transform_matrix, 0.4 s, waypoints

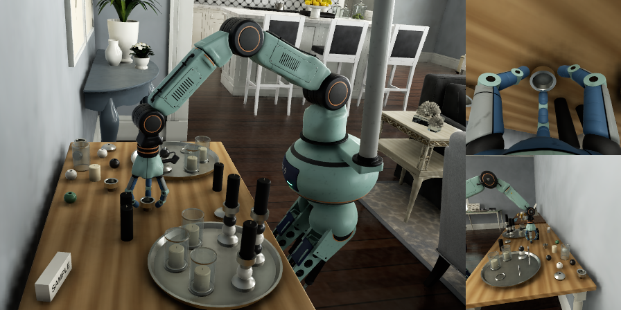R 561 153 33, 0 -1 -100, 9 100 -1, 53, tips 0 -34 146, 30 17 146, -30 17 147. Base. Camera 602 1236 650, -24 -89 -39, -97 22 9
matrix: -0.996 0.089 -0.002 0.561 0.089 0.996 -0.007 0.153 0.002 -0.007 -1.000 0.033; gripper: 0.053; thumb: 0.000 -0.034 0.146; index: 0.030 0.017 0.146; middle: -0.030 0.017 0.147
base: 0.000 0.000 0.000

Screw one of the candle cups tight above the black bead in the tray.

matrix: -0.996 0.089 -0.001 0.561 0.089 0.996 -0.006 0.153 0.000 -0.006 -1.000 0.031; gripper: 0.025; thumb: 0.000 -0.026 0.145; index: 0.020 0.011 0.144; middle: -0.019 0.011 0.144
